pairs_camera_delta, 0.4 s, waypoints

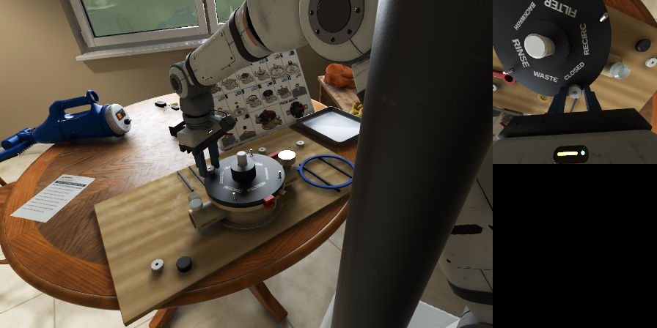R -91 9 703, 9 82 57, -56 52 -65, 34. Base. Camera 529, -10 -81 -57

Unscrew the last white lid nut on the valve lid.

rotation rx=+0.0 ry=-0.2 rz=-0.1 grip=-20 | base forward=+0 left=+0 turn_left=+0.0
